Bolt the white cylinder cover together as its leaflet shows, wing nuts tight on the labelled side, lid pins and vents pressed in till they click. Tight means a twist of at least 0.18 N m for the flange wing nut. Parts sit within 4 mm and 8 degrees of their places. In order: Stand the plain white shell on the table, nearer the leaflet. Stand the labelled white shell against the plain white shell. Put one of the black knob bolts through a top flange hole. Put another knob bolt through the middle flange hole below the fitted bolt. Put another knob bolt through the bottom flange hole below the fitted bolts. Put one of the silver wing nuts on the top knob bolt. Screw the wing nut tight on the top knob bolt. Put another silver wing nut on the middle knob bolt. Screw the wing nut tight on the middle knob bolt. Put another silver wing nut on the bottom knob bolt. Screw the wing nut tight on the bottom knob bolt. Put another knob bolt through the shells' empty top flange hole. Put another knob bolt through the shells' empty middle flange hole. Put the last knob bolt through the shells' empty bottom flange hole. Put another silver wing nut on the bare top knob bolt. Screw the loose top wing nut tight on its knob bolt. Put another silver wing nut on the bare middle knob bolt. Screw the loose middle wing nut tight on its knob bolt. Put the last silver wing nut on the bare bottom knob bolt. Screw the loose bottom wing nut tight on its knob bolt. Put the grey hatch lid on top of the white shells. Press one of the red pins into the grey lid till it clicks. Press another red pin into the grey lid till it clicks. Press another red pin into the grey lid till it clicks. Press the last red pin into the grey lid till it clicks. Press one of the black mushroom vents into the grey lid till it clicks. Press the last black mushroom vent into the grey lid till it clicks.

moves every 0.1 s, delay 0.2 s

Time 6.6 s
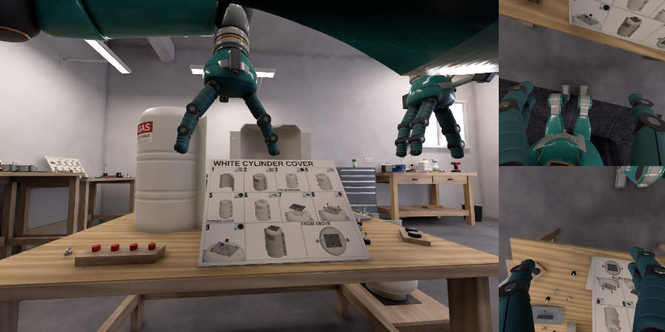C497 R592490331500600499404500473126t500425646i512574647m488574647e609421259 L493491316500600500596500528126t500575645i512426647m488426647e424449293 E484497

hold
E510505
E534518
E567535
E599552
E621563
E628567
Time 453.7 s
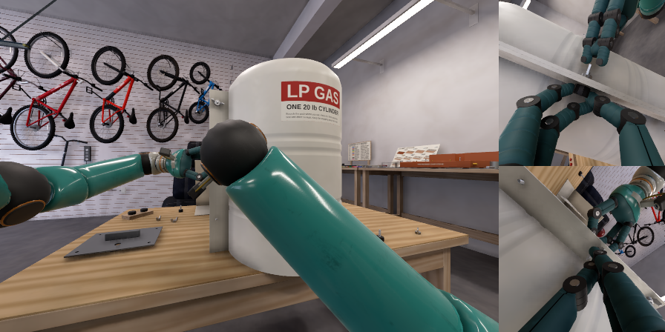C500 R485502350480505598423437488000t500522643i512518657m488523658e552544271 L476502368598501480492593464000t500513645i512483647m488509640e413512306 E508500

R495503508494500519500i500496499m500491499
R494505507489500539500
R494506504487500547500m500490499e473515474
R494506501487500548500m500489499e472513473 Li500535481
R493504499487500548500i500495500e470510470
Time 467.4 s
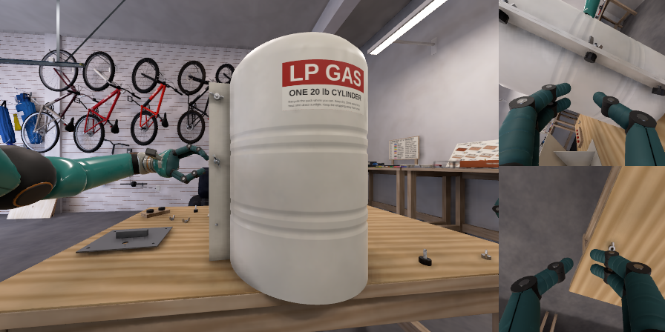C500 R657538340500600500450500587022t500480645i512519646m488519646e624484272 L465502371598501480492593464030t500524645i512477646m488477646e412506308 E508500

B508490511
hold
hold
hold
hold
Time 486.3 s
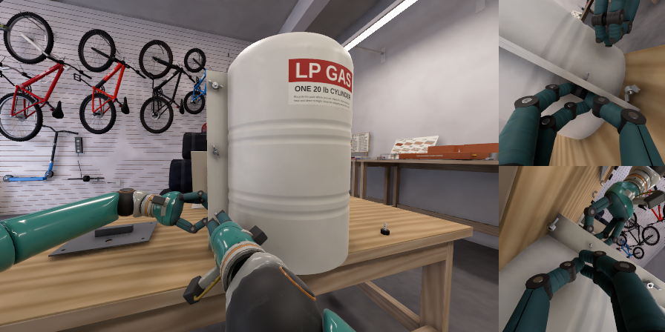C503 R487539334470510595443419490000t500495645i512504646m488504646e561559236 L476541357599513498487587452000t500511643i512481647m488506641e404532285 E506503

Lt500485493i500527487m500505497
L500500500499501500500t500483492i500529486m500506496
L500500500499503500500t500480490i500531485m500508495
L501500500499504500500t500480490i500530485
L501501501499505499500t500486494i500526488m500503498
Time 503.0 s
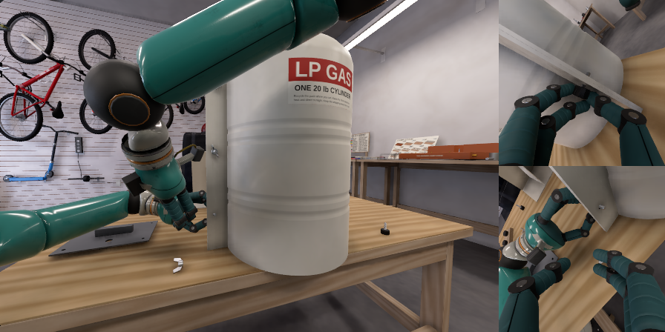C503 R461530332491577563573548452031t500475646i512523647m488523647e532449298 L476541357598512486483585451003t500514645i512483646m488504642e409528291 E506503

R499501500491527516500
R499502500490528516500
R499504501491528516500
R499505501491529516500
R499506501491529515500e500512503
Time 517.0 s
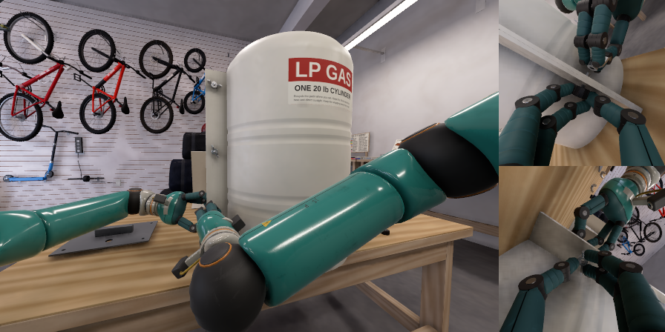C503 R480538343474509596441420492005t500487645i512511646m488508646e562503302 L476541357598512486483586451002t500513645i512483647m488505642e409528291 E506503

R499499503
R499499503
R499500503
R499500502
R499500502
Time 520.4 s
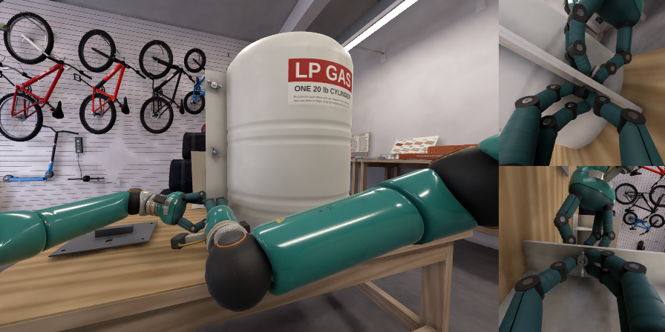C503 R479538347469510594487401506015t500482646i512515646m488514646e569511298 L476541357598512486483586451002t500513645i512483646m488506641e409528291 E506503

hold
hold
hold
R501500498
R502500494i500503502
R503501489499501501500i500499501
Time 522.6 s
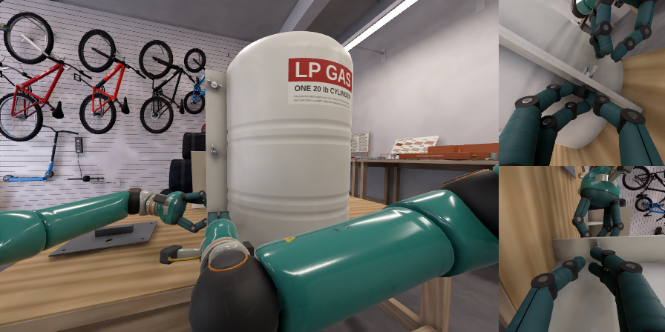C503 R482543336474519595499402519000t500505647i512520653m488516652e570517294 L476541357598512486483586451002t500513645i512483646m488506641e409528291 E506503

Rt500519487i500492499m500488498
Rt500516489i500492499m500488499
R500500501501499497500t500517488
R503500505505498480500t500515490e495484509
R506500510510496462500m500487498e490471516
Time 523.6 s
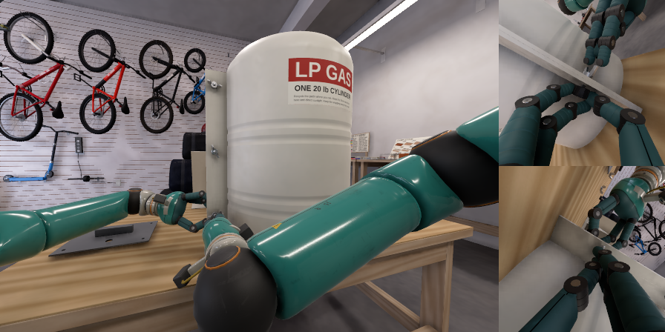C503 R485542339478517596437422500000t500522643i512524657m488524658e564503301 L476541357598512486483586451002t500513645i512483646m488506641e409528291 E506503

R503492502512496456500t500516489m500485498e479469506
R501495501507498473500t500516489
Rt500517488 Lt500481491i500526488m500505497
R500500500500500499500t500515490
Rt500517488
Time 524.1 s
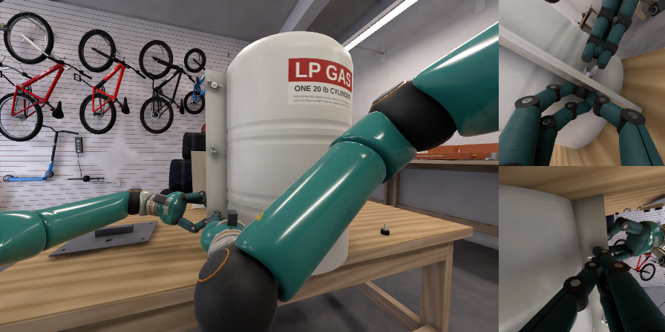C503 R487538340482511598402490483000t500521643i512524657m488523658e554488305 L476541357598511486483586451001t500513645i512483646m488506641e409528291 E506503

R499500500t500516489
R498501503499500500500t500517488
R497502507498501503500t500516489
R497505508494502521500t500517488
R496508506489504540500t500516489e519526495
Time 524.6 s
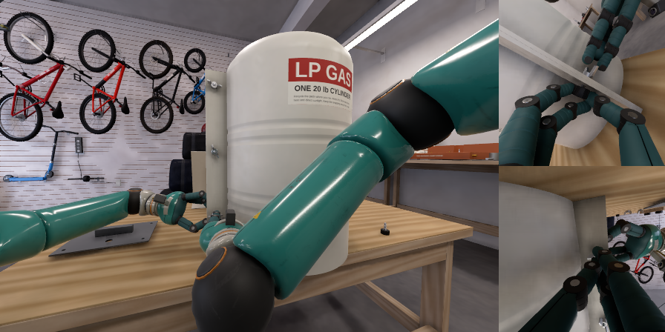C503 R486538341482511598402491483000t500521643i512524657m488523658e554488305 L476541357598512486483586451001t500513645i512483646m488506641e409528291 E506503

R496508503487505548500t500517488e520530493
R495507500487505550500t500516489e520533490 Lt500479490i500528487m500506497
R494506500487506550500t500517488e519534488 Lt500477488i500530485m500508495
R493505500487506550500t500516489e516534486 Lt500475486i500531484m500510494
R493503500487505550500t500517488e514533484
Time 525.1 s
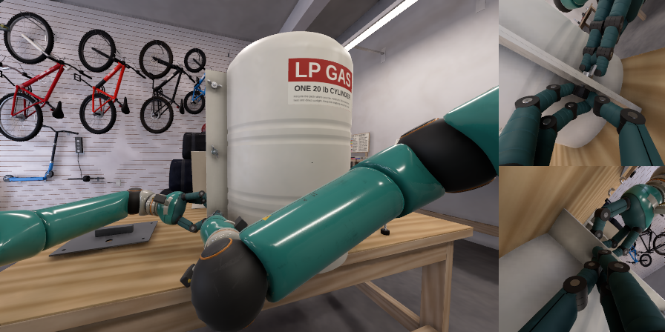C503 R483542343479518596437422501000t500521643i512523657m488523658e562501302 L476541357598512486483585451001t500513645i512483646m488506641e409528291 E506503

R493501499487505551500t500516489e513532482 Lt500475487
R493500499487506551500t500517488e510532480
R492499499486506550500t500516489e507532479
R493497499487505550500t500517488e505531477
R494495499487505550500t500516489e503530475
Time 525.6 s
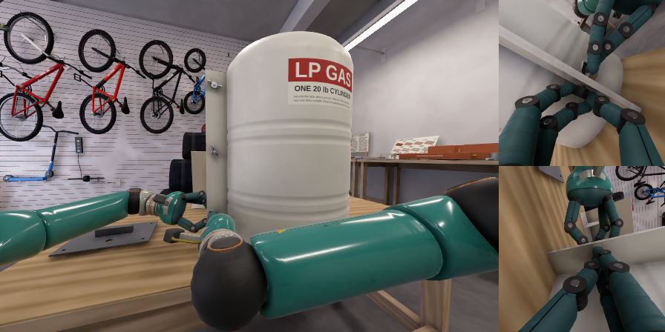C503 R478542342471519594528408527000t500521643i512523657m488523658e569519293 L476541357598512486483586451000t500512645i512483646m488507640e409528291 E506503

R495494500487505550500t500517488e500530474
R496494500488505547500t500516489e497532470
R498497500492503530500t500517488e496523478
Rt500516489
Rt500517488
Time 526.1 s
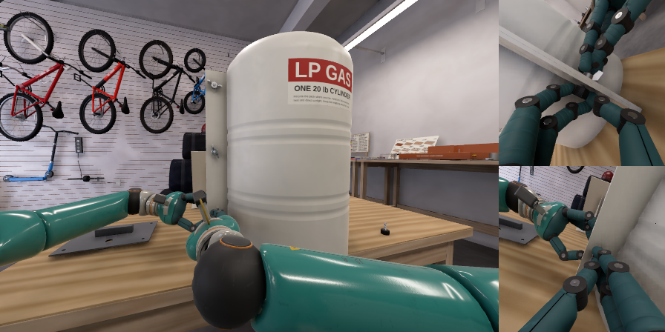C503 R475539341465513593588471537000t500521644i512523657m488523658e570536279 L476541357598512486483586451000t500512645i512483646m488507640e409528291 E506503

Rt500516489
R501502499500500497500t500517488
R503504497505498480500t500516489
R505506495510496461500t500517488e505479520
R507507493512495453500t500516489e504473525
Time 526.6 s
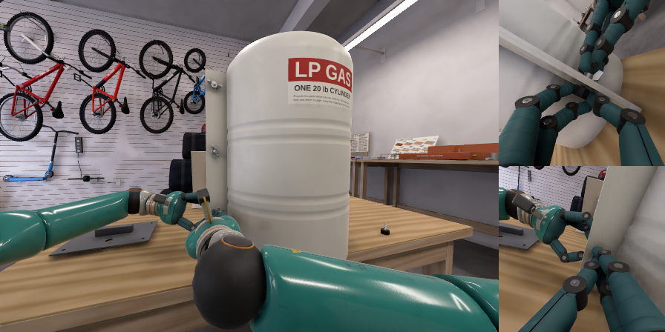C503 R475539341465513593588470537000t500521644i512523657m488523658e570538277 L476541357598512486483586451000t500512645i512483646m488507640e409528291 E506503

R508506493513495451500t500517488e502473524
R509505496513495452500t500516489e499473522 Li500532483
R509503500512495452500t500517488e497471522
R509502502512495452500t500516489e494470521
R508501502512495452500t500517488e491469520
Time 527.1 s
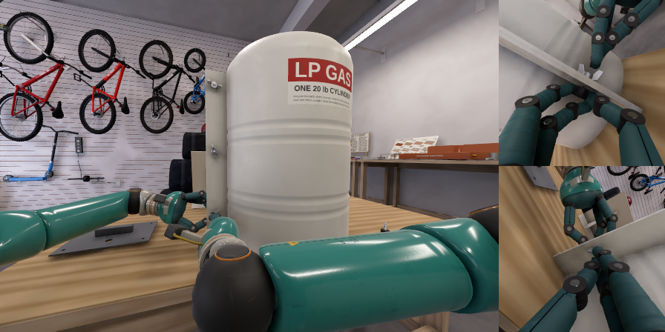C503 R480542338471518594526407526000t500521644i512523657m488523658e571525289 L476541357598511486483586451000t500512645i512483646m488508640e409528291 E506503

R508499503512495452500t500516489e489468518
R507497503512495452500t500517488e487469516
R507495502513495452500t500516489e484469515
R506494501513495452500t500517488e482468513
R504492502512496452500t500516489e480468511
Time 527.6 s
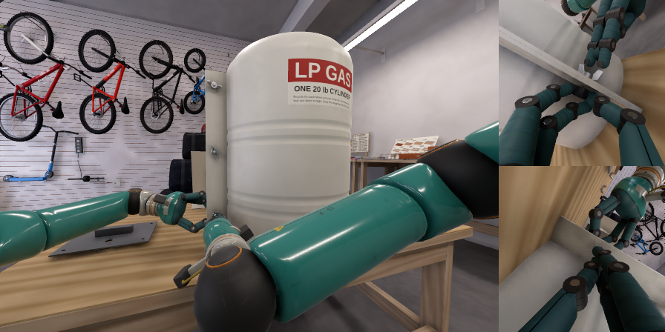C503 R485542340479518596438421501000t500521644i512523657m488523658e566508299 L476541357598511486483586451000t500512645i512483646m488508640e409528291 E506503

R503491502512496452500t500517488e477467509
R501492501512495452500t500516489e475467507
R499491500513495452500t500517488e473467505
R498491500513496452500t500516489e471468502
R496491500512496452500t500517488e470469499
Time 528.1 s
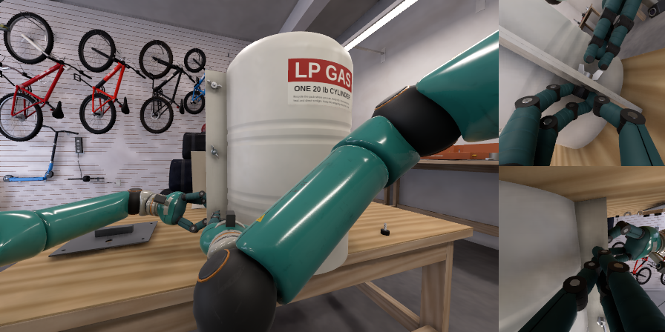C503 R487538340482510598402504481000t500521644i512523657m488523658e555490305 L476541357598511486483586451000t500512645i512483646m488508640e409528291 E506503

R494491500512496452500t500516489e468470496
R494493499511496456500t500517488m500487498e470474494
R496495499507497473500t500516489e480482495
R499498500502499491500t500517488e493493498
Rt500516489
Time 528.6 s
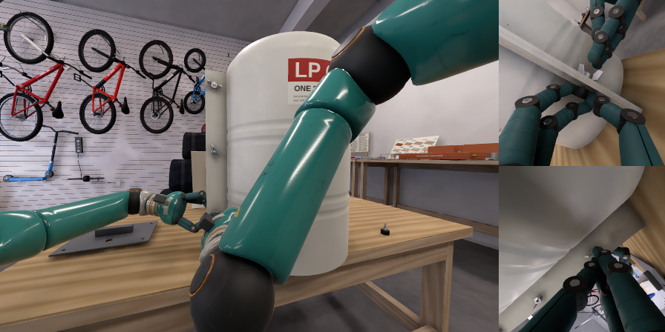C503 R484534340479503598442580485000t500521644i512523657m488523658e539473304 L476541357598511486483586451000t500512645i512483646m488508640e409528291 E506503

R500500500t500517488
Rt500516489
R498500504t500517488
R496501509499501503500t500516489
R499504510495502520500t500518488 Lt500476488
R503507508490504539500t500516489
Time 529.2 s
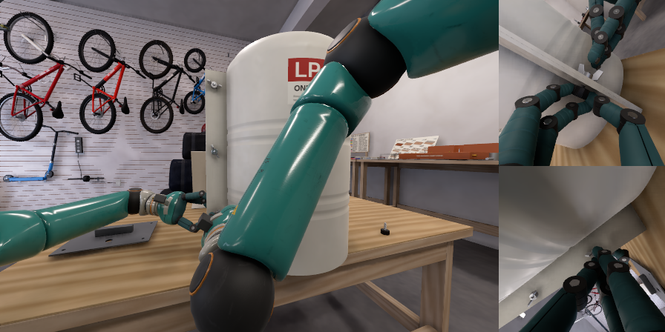C503 R484533341478503598444582485000t500521644i512523657m488523658e537471303 L476541357598512486483586451000t500512645i512483646m488508640e409528291 E506503

R505508504487505547500t500518488e531529505
R505508501487505548500t500516489e530529502
R504509501488505548500t500518488e528531499
R502509501488505548500t500516489e527532497
R500509500488505548500t500518488e525532495
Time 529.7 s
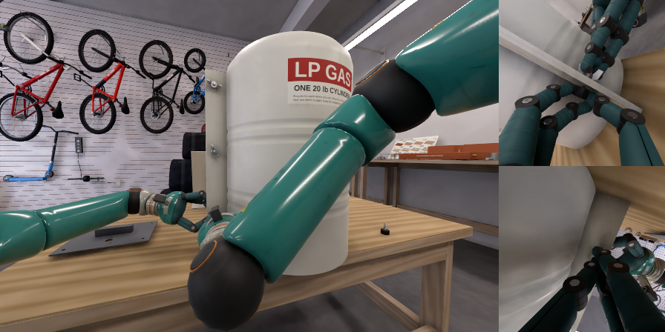C503 R485537344482509598405526481000t500521644i512523657m488523658e550484305 L476541357598512486483585451000t500512645i512483646m488508640e409528291 E506503

R499509500487505549500t500516489e523533492
R498508499487505549500t500518488e521533490
R497507499487506548500t500516489e518533488
R495506499487506548500t500517488e515533486
R493505499487505548500t500516489e513532484
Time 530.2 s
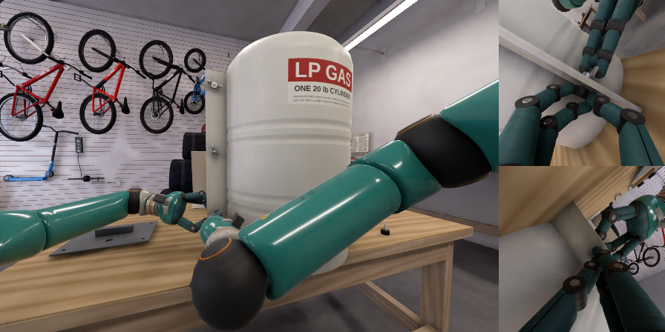C503 R484541343480517597423437495000t500521644i512523657m488524658e563502302 L476541357598512486483585451000t500512645i512483646m488508640e409528291 E506503

R492502499488505548500t500518488e511531482
R492501499488505548500t500516489e509531481
R492499499487505549500t500517488e507531480
R492497499487506549500t500516489e504530479
R493496499487506548500t500518488e501529477
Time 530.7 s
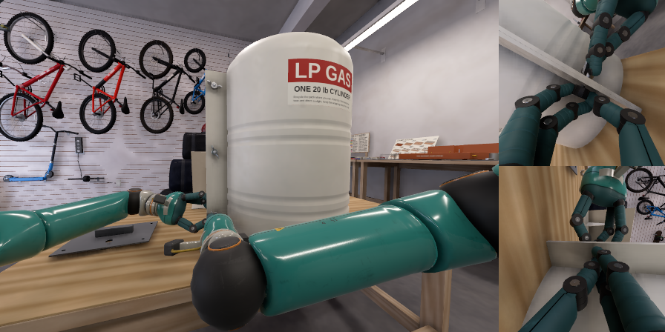C503 R480543342473520594503402521000t500521644i512522657m488524658e569519293 L476541357598512486483586451000t500512645i512483646m488508640e409528291 E506503

R493494500487505549500t500516489e500529476
R494493500487505549500t500518488e498528475
R496493500488505545500t500516489e495525475
R497496500493503527500t500518488e496515484
R499499500498501510500t500516489e498505494
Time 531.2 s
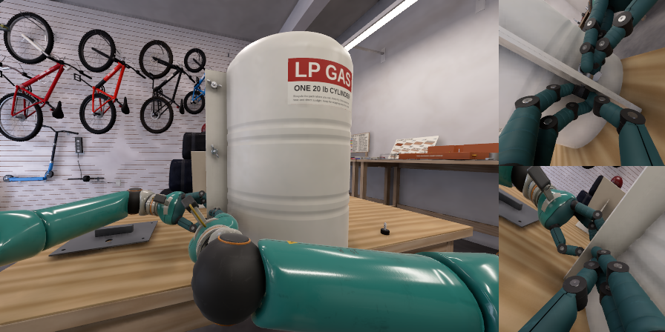C503 R476539341466515593580453537000t500521644i512522657m488523658e570535280 L476541357598512486483586451000t500512645i512483646m488508640e409528291 E506503

Rt500518488 Li500533482
Rt500516489
R500501500501500496500t500518488
R502504497505498480500t500516489
R505507494510495462500t500518488e507481519
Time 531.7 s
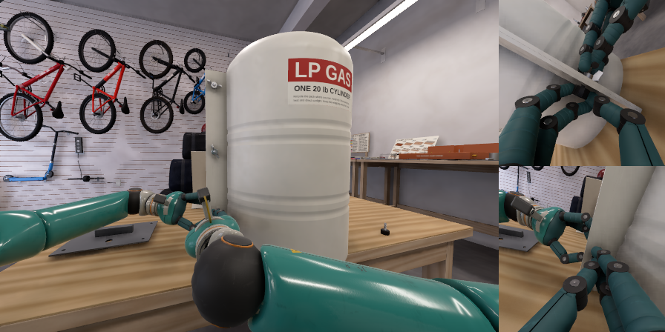C503 R475538341465513593590476537000t500521644i512522657m488523658e569539276 L476541357598512486483586451000t500512645i512483646m488508640e409528291 E506503

R508507492512494453500t500516489e507474525
R509505493513495452500t500518488e504473524
R509505496513495452500t500516489e500473523
R509504500513495452500t500518488e497471522
R509502502512495452500t500516489e494470521
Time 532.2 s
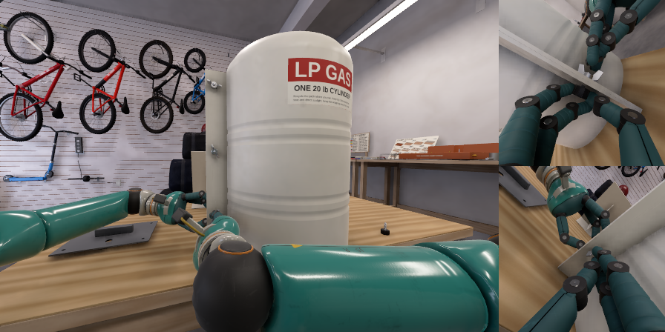C503 R478542338468518593551420532000t500521644i512523657m488523658e572529286 L476541357598512486483586451000t500512645i512483646m488508640e409528291 E506503

R509500502512495452500t500518488e492470520
R508499502512495451500t500516489e489469519
R508498503512496452500t500518488e487469517
R507496502513495452500t500516489e485468515
R505494502513495452500t500518488e483468514
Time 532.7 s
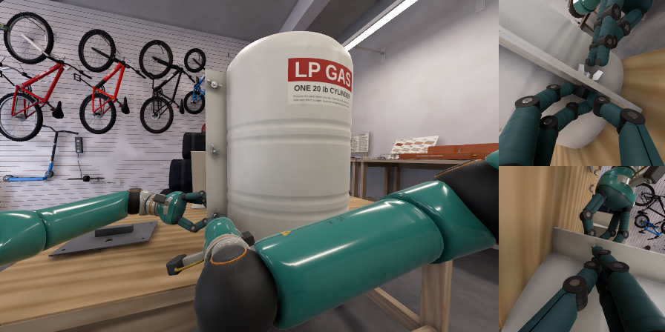C503 R483543339476519595462408509000t500521644i512523657m488523658e568513297 L476541357598512486483586451000t500512645i512483646m488508640e409528291 E506503

R504492502512496452500t500516489e480467512
R503492502512496452500t500518488e478467510
R500491501512495452500t500516489e477466508
R499491501512495452500t500518488e474468505
R497491500513496452500t500516489e473468503
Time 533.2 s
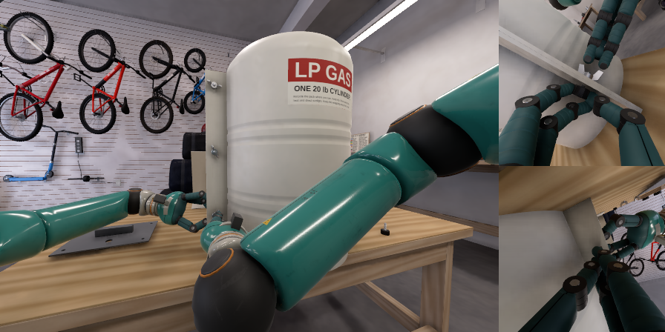C503 R487540340482512598404475486000t500521644i512523657m488523658e559495304 L476541357598512486483586451000t500512645i512483646m488508640e409528291 E506503

R495491500513496452500t500518488e470468500
R493491500512496453500t500516489e468469497
R493492500511496456500t500517488e471472495
R495496503507497473500t500516489e482483496
R497499508501499494500t500518488
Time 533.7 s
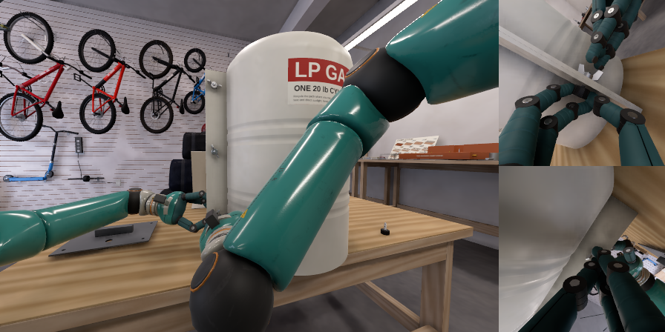C503 R485534341480504598426565482000t500521644i512523657m488523658e543477305 L476541357598512486483586451000t500512645i512483646m488508640e409528291 E506503

R500504509494502519500t500516489
R503506507489505539500t500518488
R505508504488505547500t500516489e530528504
R506509502488505548500t500517488e528529501
R504509500487505548500t500515490e529530499
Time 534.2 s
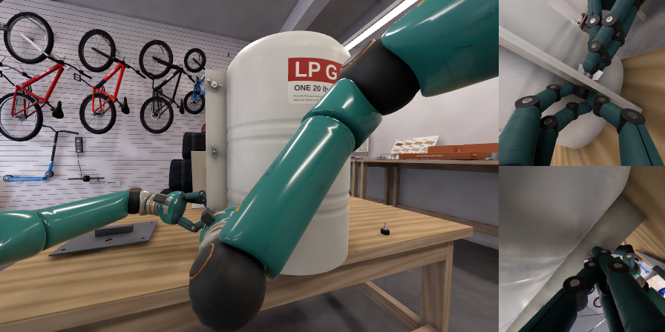C503 R484535344481506598422560481000t500521643i512523657m488523658e544478305 L476541357598512486483586451000t500512645i512483646m488508640e409528291 E506503

R502509500487505549500t500517488e527533496
R500509500488505549500t500516489e524534493
R499509499488505548500t500517488e522534491
R497508499487505548500t500516489e520533490
R496507499487505548500t500517488e518533488
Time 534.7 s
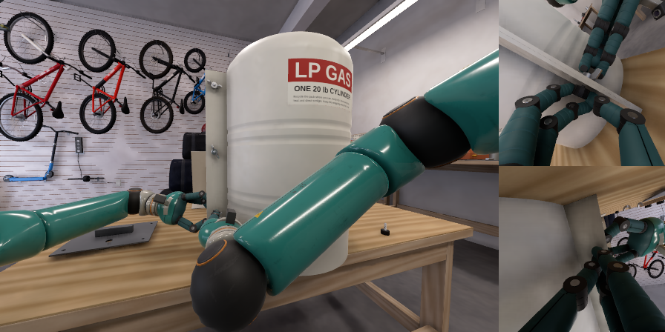C503 R485540344482513597406469487000t500521643i512522657m488523658e559496304 L476541357598512486483586451000t500512645i512483646m488508640e409528291 E506503

R495506499487505548500t500516489e515533485
R494505499487505548500t500517488e513532483
R493503498487505548500t500516489e510531482
R492501498487505548500t500517488e508531481
R492499499487506549500t500516489e506530480
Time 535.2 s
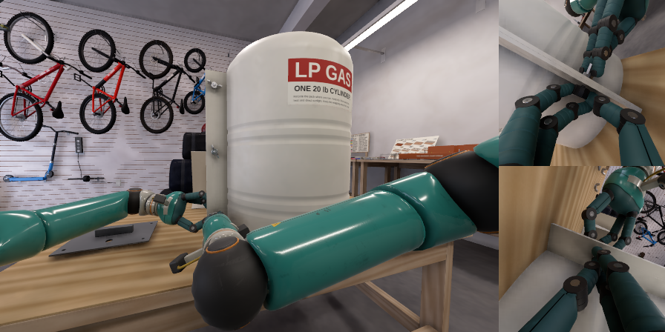C503 R482543343476519595468406511000t500521643i512522657m488524658e568514297 L476541357598512486483586451000t500512645i512483646m488508640e409528291 E506503

R492497499487506549500t500517488e503530478 L501500500t500477489i500533481
R493496499487505548500t500516489e502529477
R493495499487505548500t500517488e500528476
R494493500487506549500t500516489e497528474
R495493500488505546500t500517488e495526474
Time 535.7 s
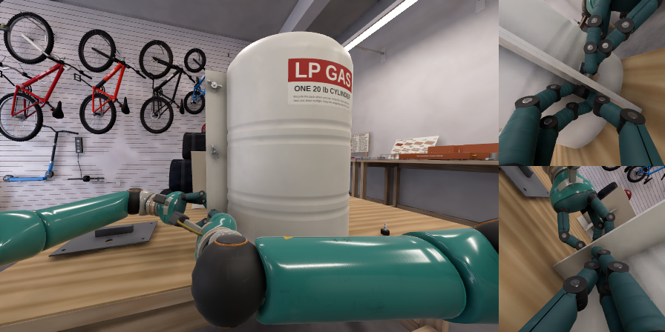C503 R477541342468518593555423534000t500521643i512522657m488523658e571530285 L476541357598512486483586451000t500512645i512483646m488508640e409528291 E506503

R497496500493503529500t500516489e496516483
Rt500517488
R499500500t500516489
Rt500517488
R500501500501500497500t500516489
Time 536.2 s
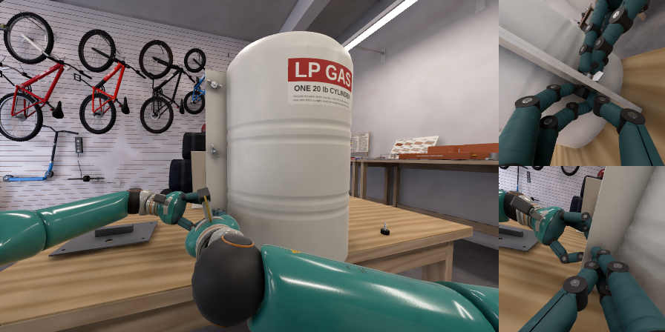C503 R475538341465513593590476537000t500521643i512521657m488523658e569540276 L476541357598512486483586451000t500512645i512483646m488508640e409528291 E506503

R502504497505498480500t500517488
R506507493510495462500t500516489e508481519
R509508492512494453500t500517488e508475524
R509506493513495452500t500516489e504474524
R509505497512495453500t500517488e500473523
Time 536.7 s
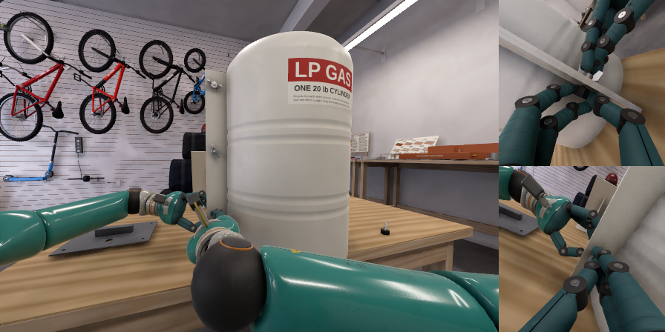C503 R476540340466515593577448537000t500521643i512523657m488523658e571536280 L476541357598512486483586451000t500513645i512483646m488508640e409528291 E506503

R509504500512495452500t500516489e497471522
R509502502512495452500t500517488e495471521
R509501502513495452500t500516489e492470521
R508499502512495452500t500517488e490470519
R508497503512495452500t500516489e488469517
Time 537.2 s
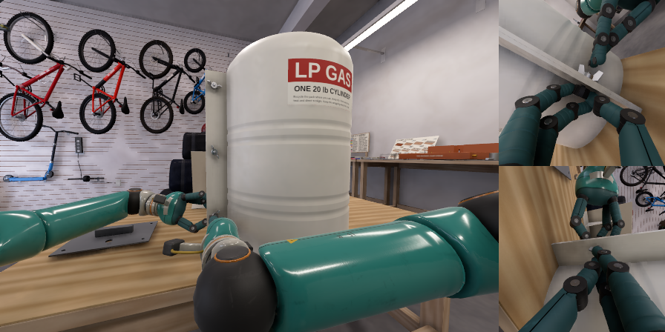C503 R482543338473519594498402520000t500521643i512523657m488523658e571521292 L476541357598512486483586451000t500513645i512483646m488508640e409528291 E506503

R507496502512495452500t500517488e485468516
R506495502513496452500t500516489e483469514
R504492502513496452500t500517488e480467513
R502492502512495453500t500516489e479467511
R500492501512495453500t500517488e477468508
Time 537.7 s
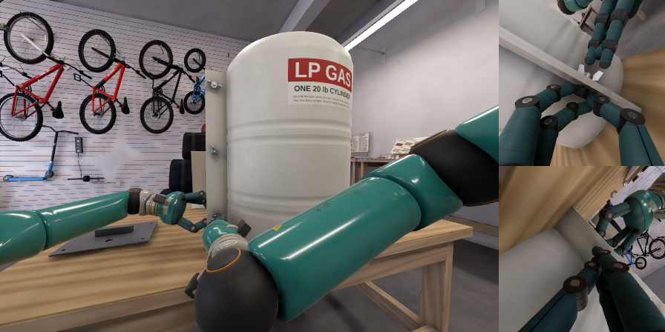C503 R486542340480515597419441493000t500521643i512523657m488523658e564503301 L476541357598512486483586451000t500513645i512483646m488508640e409528291 E506503

R499491501512496452500t500516489e475468506
R497490501512496452500t500517488e472468503
R496491500512495453500t500516489e472467501
R494491500513495452500t500517488e468468498
R493493500512496456500t500516489e471473496
